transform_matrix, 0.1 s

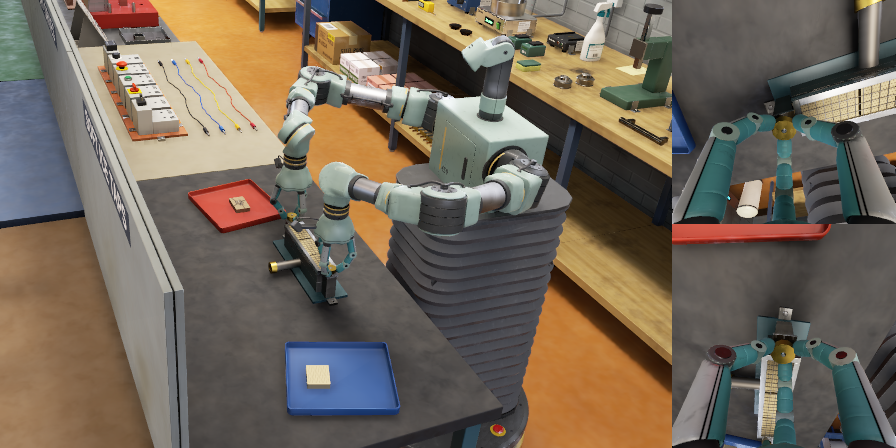R 504 -123 90, 0 0 -100, -95 33 0, 22, tips 0 -20 146, 15 11 145, -15 10 146. L 490 138 90, 0 0 -100, 27 -96 0, 22, tips 0 19 146, 16 -10 146, -16 -9 145. Base. Camera 1085 1528 1109, -34 -79 -51, -93 35 7
right matrix: -0.325 -0.946 -0.003 0.504 -0.946 0.325 -0.001 -0.123 0.002 0.003 -1.000 0.090; gripper: 0.022; thumb: 0.000 -0.020 0.146; index: 0.015 0.011 0.145; middle: -0.015 0.010 0.146
left matrix: 0.962 0.272 0.002 0.490 0.272 -0.962 -0.003 0.138 0.001 0.003 -1.000 0.090; gripper: 0.022; thumb: 0.000 0.019 0.146; index: 0.016 -0.010 0.146; middle: -0.016 -0.009 0.145
base: 0.000 0.000 0.000

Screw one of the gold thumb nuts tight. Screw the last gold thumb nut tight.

right matrix: -0.329 -0.944 -0.002 0.505 -0.944 0.329 -0.007 -0.124 0.007 0.000 -1.000 0.090; gripper: 0.007; thumb: 0.000 -0.017 0.145; index: 0.011 0.010 0.144; middle: -0.012 0.005 0.144
left matrix: 0.965 0.263 0.002 0.490 0.263 -0.965 -0.002 0.138 0.001 0.003 -1.000 0.090; gripper: 0.007; thumb: 0.000 0.017 0.144; index: 0.013 -0.005 0.144; middle: -0.011 -0.009 0.143
